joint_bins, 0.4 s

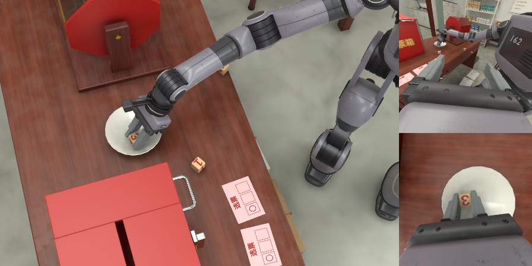R joints 41 48 -10 51 -142 64 8, 556 -648 786, 47 -27 -84, -50 -87 0, 27. L joints 49 26 -18 90 121 -90 127, 435 105 1062, -26 -96 -14, -96 27 -5, 94. Torso joints 304. Camera 1105 -248 2222, -40 -16 -90, -46 89 4

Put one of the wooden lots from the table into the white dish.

128 128 128 129 128 128 128 114 128 128 128 128 128 128 128 255 128
